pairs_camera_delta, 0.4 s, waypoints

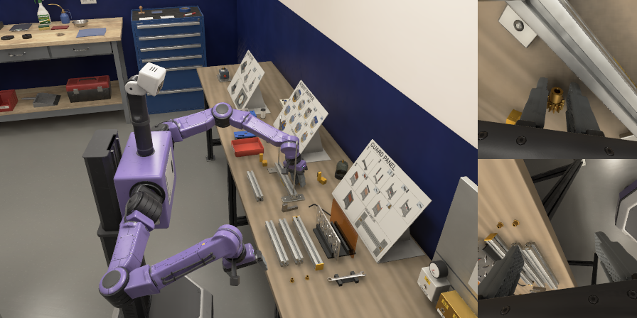R 33 357 1328, 33 59 74, -93 33 15, 94. L 275 108 1877, 27 80 53, -70 -21 68, 27. Base. Camera 1138, -2 -84 -54

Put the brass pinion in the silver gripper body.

R: rotation rx=-0.1 ry=+0.0 rz=+0.1 | L: position x=+1 y=+3 z=+2 | base forward=+0 left=+0 turn_left=+0.0
